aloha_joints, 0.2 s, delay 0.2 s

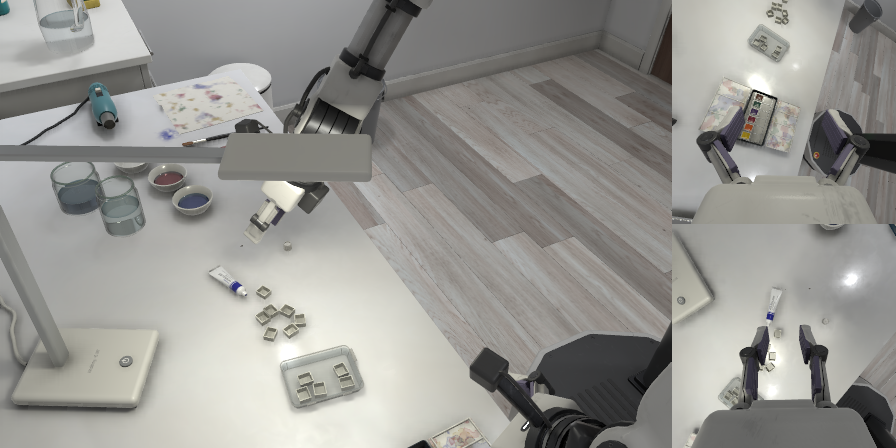R joints 104 -3 71 -59 -25 -69, 715 -304 868, 33 -36 -87, -81 -58 -6, 40. L joints 104 3 74 66 -53 58, 640 117 902, 6 -73 -68, -93 -29 24, 96. Torso joints 735. Camera 909 375 1462, -32 -69 -65, -91 42 -1
[1.819, 0.057, 1.298, 1.146, -0.916, 1.004, 1.00, 1.811, -0.044, 1.232, -1.036, -0.437, -1.208, 0.41, 0.735]

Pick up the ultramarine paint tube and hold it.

[1.819, 0.057, 1.298, 1.145, -0.918, 1.004, 1.00, 1.596, -0.048, 0.887, -0.868, -0.523, -1.414, 0.41, 0.735]
